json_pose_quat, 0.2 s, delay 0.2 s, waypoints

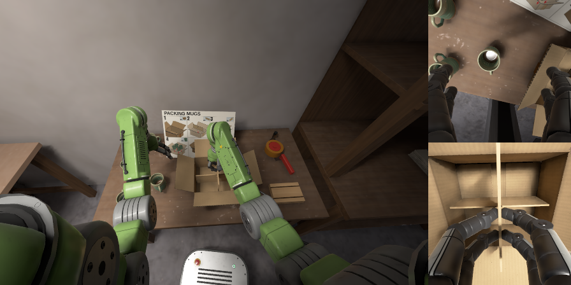R 514 26 181, 0 1 -100, -15 99 1, 0, tips 18 -7 146, 18 8 146, -18 8 146, -18 -7 146. L 493 320 248, 0 0 -100, 41 -91 0, 126, tips 18 74 147, 18 -74 147, -18 -74 147, -18 74 147. Base. Head 5 52. Camera 109 8 894, 61 5 -79, 9 -100 0
{"right": {"position": [0.514, 0.026, 0.181], "rotation": [0.001, 0.074, -0.997, -0.003], "gripper": 0.000, "thumb": [0.018, -0.007, 0.146], "index": [0.018, 0.008, 0.146], "middle": [-0.018, 0.008, 0.146], "ring": [-0.018, -0.007, 0.146]}, "left": {"position": [0.493, 0.320, 0.248], "rotation": [0.002, 0.978, 0.208, 0.000], "gripper": 0.126, "thumb": [0.018, 0.074, 0.147], "index": [0.018, -0.074, 0.147], "middle": [-0.018, -0.074, 0.147], "ring": [-0.018, 0.074, 0.147]}, "base": [0.000, 0.000, 0.000], "head": [0.087, 0.907]}

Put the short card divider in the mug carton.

{"right": {"position": [0.514, 0.026, 0.160], "rotation": [-0.001, 0.075, -0.997, 0.002], "thumb": [0.018, 0.002, 0.142], "index": [0.018, -0.005, 0.140], "middle": [-0.018, -0.006, 0.140], "ring": [-0.018, 0.005, 0.140]}, "left": {"rotation": [0.002, 0.979, 0.205, 0.000]}, "base": [0.000, -0.001, 0.000], "head": [0.085, 0.907]}
